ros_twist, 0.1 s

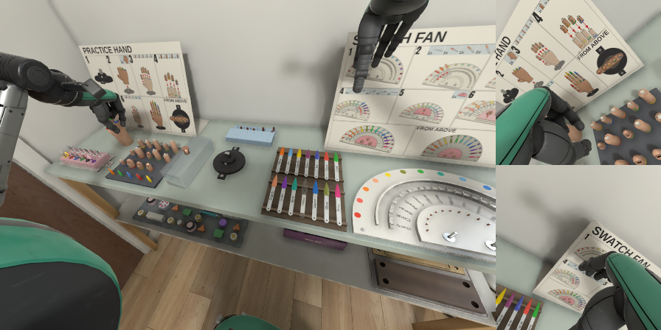R 602 4 257, 0 0 -100, 100 0 0, 96, tips 15 -12 123, 21 106 124, 4 106 125, -13 107 122, -28 104 102. L 427 575 148, 3 20 -98, -95 -28 -8, 6, tips 15 -32 125, 16 -61 126, 6 -44 74, -10 -40 66, -21 -39 59. Camera 181 37 404, 61 35 -71, 40 -91 -10

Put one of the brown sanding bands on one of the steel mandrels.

right_twist: {linear: {x: 0.000, y: -0.001, z: 0.000}, angular: {x: 0.00, y: 0.00, z: 0.00}}
right_gripper: {position: 0.096}
right_thumb: {thumb_x: 0.000, thumb_y: 0.000, thumb_z: 0.000}
right_index: {index_x: 0.000, index_y: 0.000, index_z: 0.000}
right_middle: {middle_x: 0.000, middle_y: 0.000, middle_z: 0.000}
right_ring: {ring_x: 0.000, ring_y: 0.000, ring_z: 0.000}
right_little: {little_x: 0.000, little_y: 0.000, little_z: 0.000}
left_twist: {linear: {x: 0.148, y: -0.194, z: -0.002}, angular: {x: 0.02, y: 0.00, z: -0.49}}
left_gripper: {position: 0.005}
left_thumb: {thumb_x: 0.000, thumb_y: 0.000, thumb_z: 0.000}
left_index: {index_x: 0.000, index_y: 0.000, index_z: 0.000}
left_middle: {middle_x: 0.000, middle_y: 0.000, middle_z: 0.000}
left_ring: {ring_x: 0.000, ring_y: 0.000, ring_z: 0.000}
left_little: {little_x: 0.000, little_y: 0.000, little_z: 0.000}
